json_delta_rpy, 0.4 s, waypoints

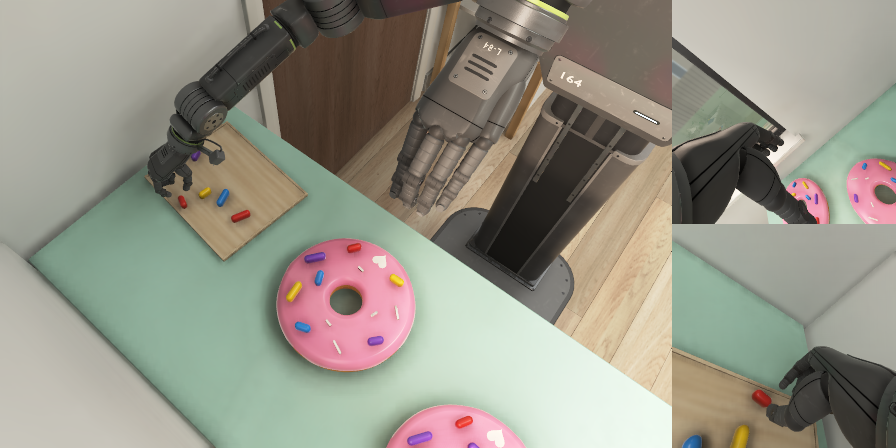R 556 -574 846, 0 0 -100, 91 -42 0, 13, tips 13 22 104, 12 58 105, 6 36 62, -8 34 55, -18 33 50. L 515 -89 1325, 0 0 -100, -100 0 0, 81, tips 13 10 103, 18 -89 104, 3 -90 105, -11 -90 102, -24 -88 86. Base. Camera 783 14 1683, -38 -31 -87, -63 77 1

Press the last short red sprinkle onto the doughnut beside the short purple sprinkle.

{"right": {"position": {"x": 1.7, "y": 3.0, "z": -6.6}, "rotation": {"roll": -0.2, "pitch": 0.0, "yaw": -0.1}, "grip": 0.15, "thumb": {"thumb_x": 0.1, "thumb_y": -0.1, "thumb_z": 0.0}, "index": {"index_x": 0.3, "index_y": -0.6, "index_z": 0.0}, "middle": {"middle_x": 0.0, "middle_y": 0.1, "middle_z": 0.2}, "ring": {"ring_x": 0.0, "ring_y": -0.3, "ring_z": -0.4}, "little": {"little_x": -0.3, "little_y": 0.0, "little_z": -0.5}}, "left": {"position": {"x": -0.3, "y": -0.5, "z": 0.0}}, "base": {"forward": -0.2, "left": -0.2, "turn_left": 0.0}}
